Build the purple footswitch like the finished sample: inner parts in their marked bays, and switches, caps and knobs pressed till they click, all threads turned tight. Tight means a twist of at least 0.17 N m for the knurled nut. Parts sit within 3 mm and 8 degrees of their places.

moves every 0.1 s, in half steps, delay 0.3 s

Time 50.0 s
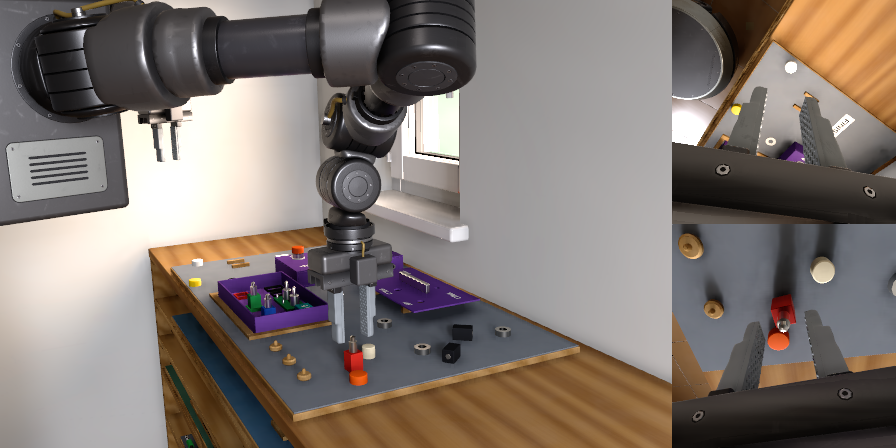C512 R503596483500600500587500549036e524495435 L407546639500600500569500572030e348462645

R498518501500500500500
R501508502
R500504500
hold
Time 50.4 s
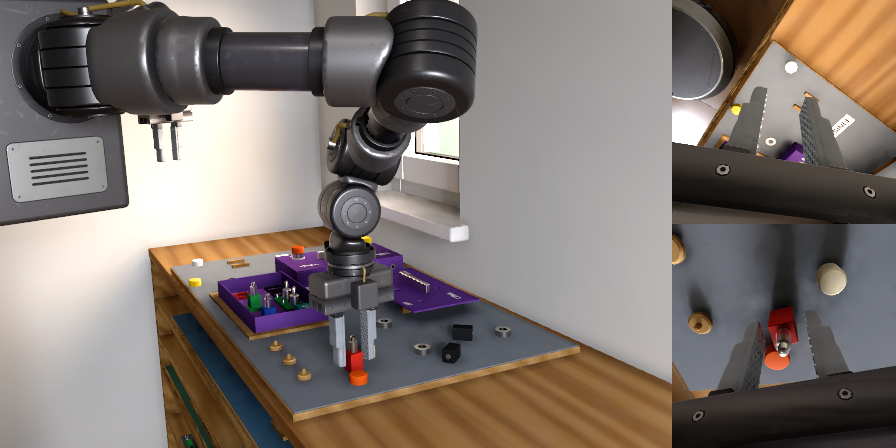C512 R503603483500600500587500550036e524502435 L407546639500600500569500572030e348461645

hold
R500500500500500500464
hold
hold
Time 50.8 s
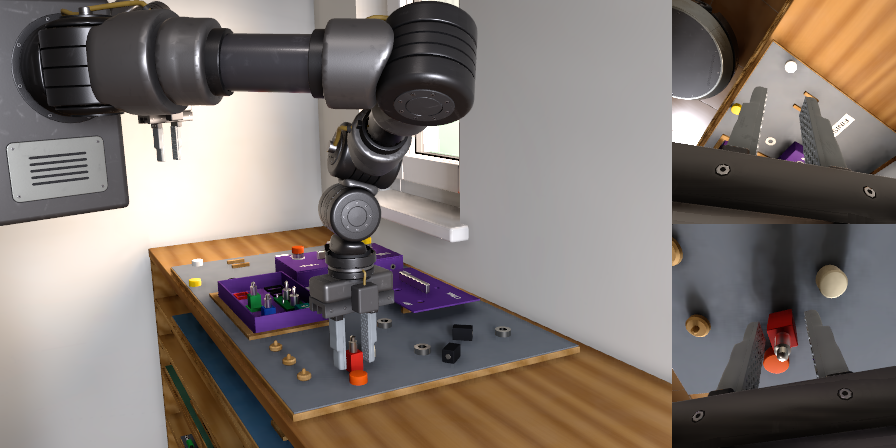C512 R503604483500600500587500550036e524502435 L407546639500600500569500572030e348461644

hold
hold
hold
hold
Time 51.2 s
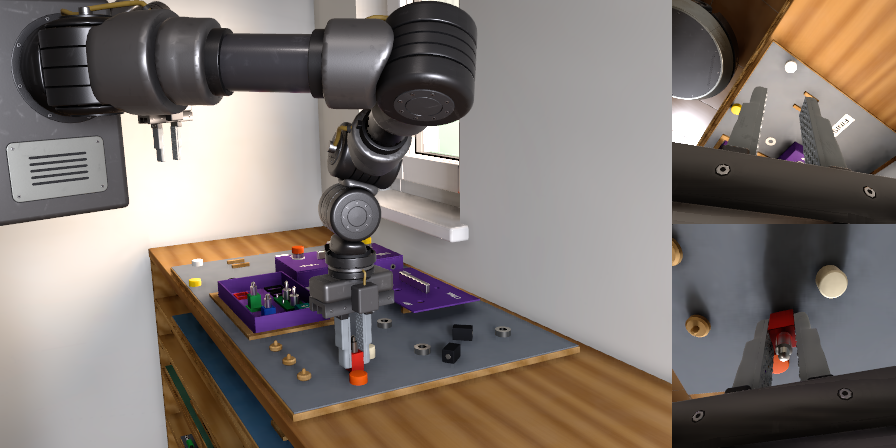C512 R503604483500600500587500550019e524502435 L407546639500600500569500572030e348461644

hold
R500484500
R498466504
R489438518500502500500
R478422538
R459430570498504501500
R443454597498504501500e512464634
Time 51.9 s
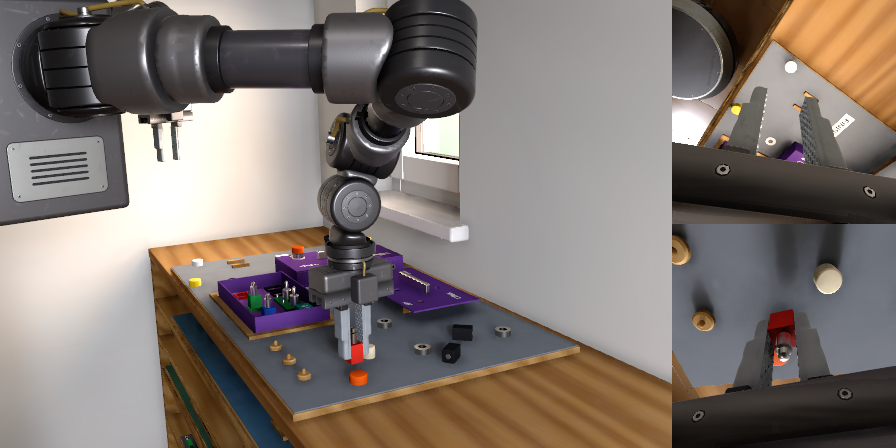C512 R503599484500600500587500550019e524501435 L407546639500600500569500572030e348461645

R434480614e503478662
R431494621500504500500e490490667
R431500621e478498658
R430500619502504499500
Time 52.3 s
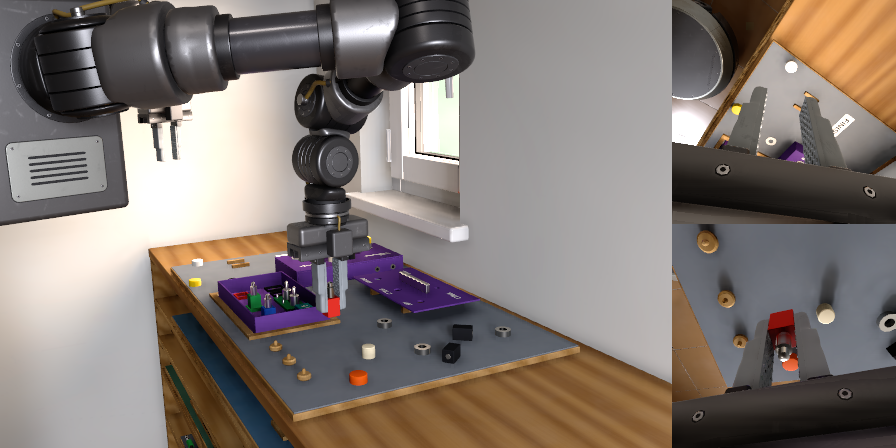C512 R492587502500600500588500547019e525491460 L407546639500600500569500572030e348461645

R429498617501504502500
R429500617501504502500
R432500618500504500500
R433500620502504499500e429500617
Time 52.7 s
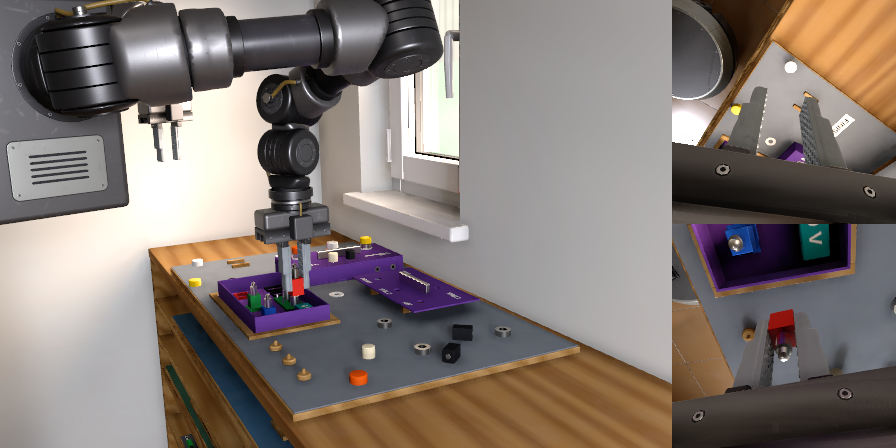C512 R479587524501600500589500545019e521491484 L407546639500600500569500572030e348461645

R433500617502504499500
R432502615503504501500
R439518602
R452532585502502499500
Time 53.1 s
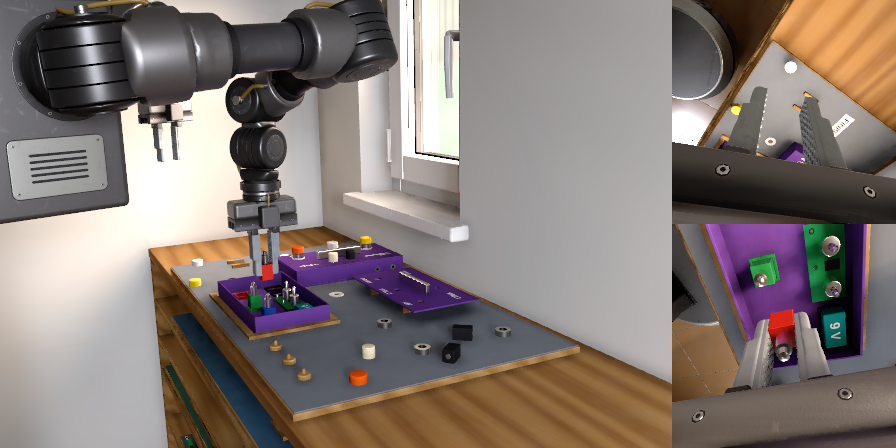C512 R465587548500600499591500542019e508492510 L407546639500600500569500572030e348461645

R471538554
R488532523502502499500
R499520505
hold
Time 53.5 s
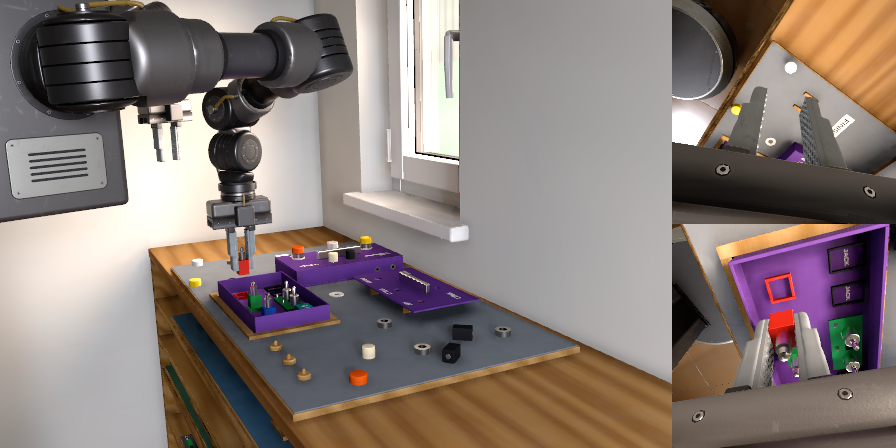C512 R453591568500600500591500540019e493496527 L407546639500600500569500572030e348461645

hold
hold
hold
R503512501505500513500
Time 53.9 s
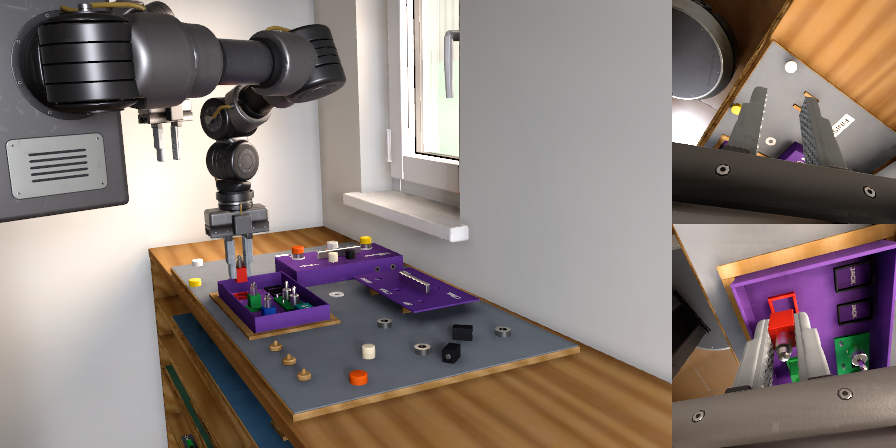C512 R452595569500600500592500540019e490499530 L407546639500600500569500572030e348461645

R503524501509500523500
R504530500508500521500
R502526499505500513500
R499518498
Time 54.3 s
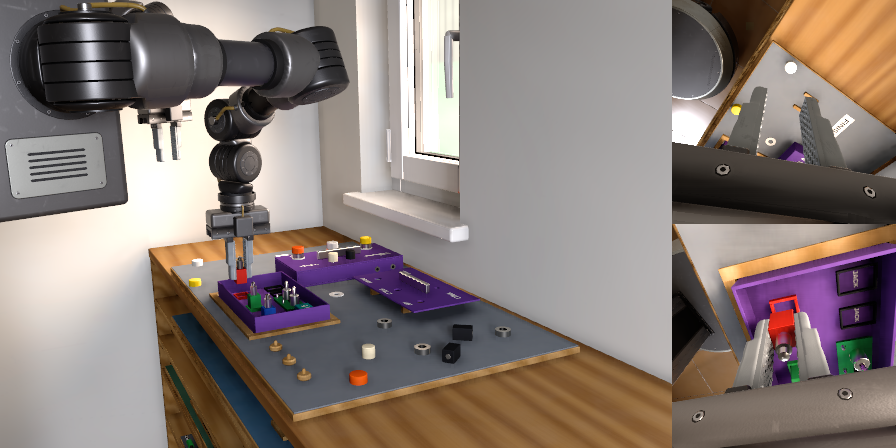C512 R452597570493600503592506540019e494502526 L407546639500600500569500572030e348461645

R498510501
R502506499499500498500
R505504497497500495500
R505506497494500485500
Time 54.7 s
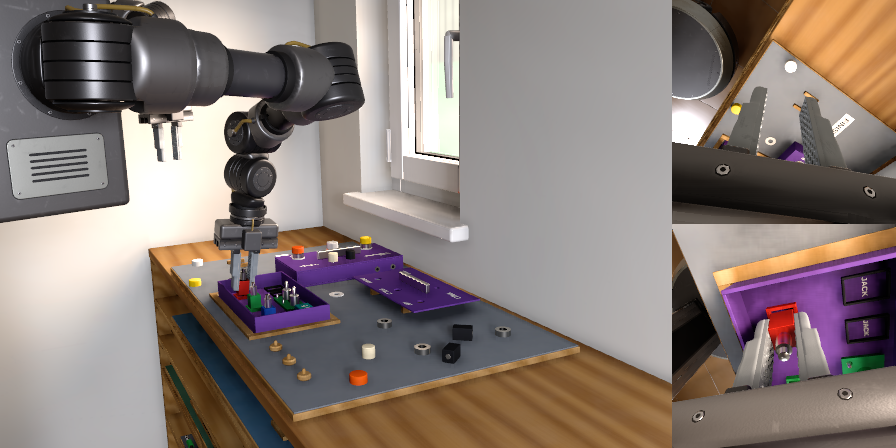C512 R453601569487599505591510540019e497506523 L407546639500600500569500572030e348461645

R502508499490500475500
R498506501492500479500
hold
hold
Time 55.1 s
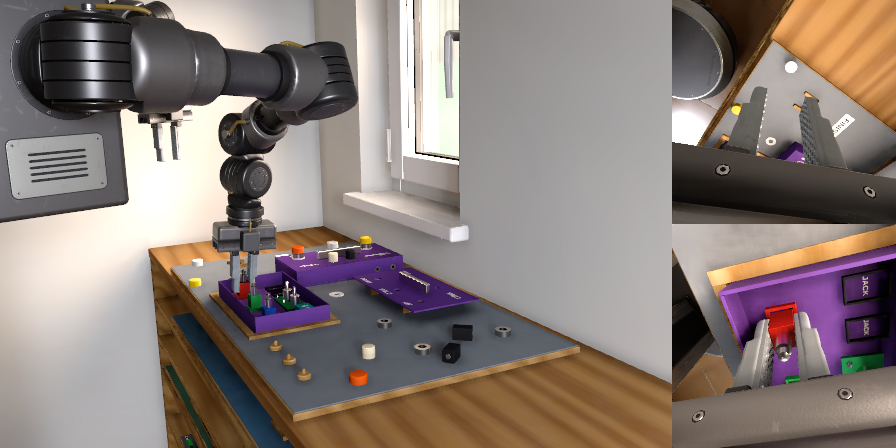C512 R453602569496600502592503540019e492506528 L407546639500600500569500572030e348461645

hold
hold
R498508501
R498516501
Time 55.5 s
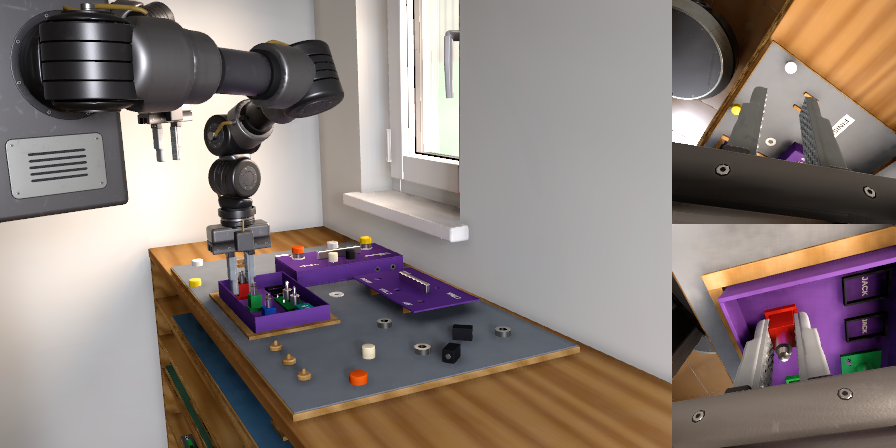C512 R453603569500600500592500540019e489505530 L407546639500600500569500572030e348461645

R498520501
R498524501
hold
hold
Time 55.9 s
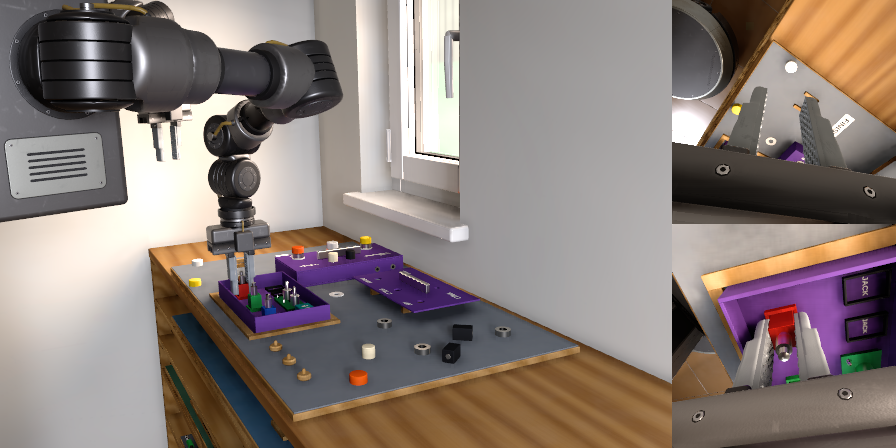C512 R453603569501600500592499540019e489505530 L407546639500600500569500572030e348461645

R498510501
R498500501
R498498501
hold
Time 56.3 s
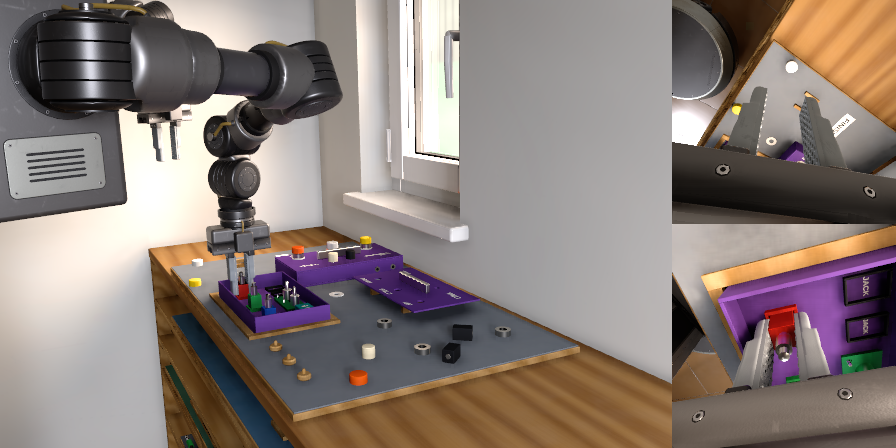C512 R453603569501600500592499540019e489506530 L407546638500600500569500572030e348461645

hold
hold
hold
R498498501500500500510
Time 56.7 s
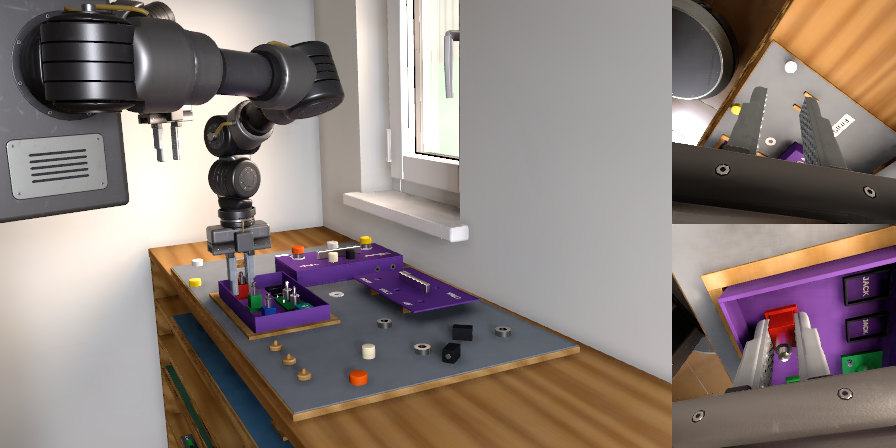C512 R453603569501600500592500540019e489505530 L407546639500600500569500572030e348461645

R498498501500500500509
hold
R500498500
hold
hold
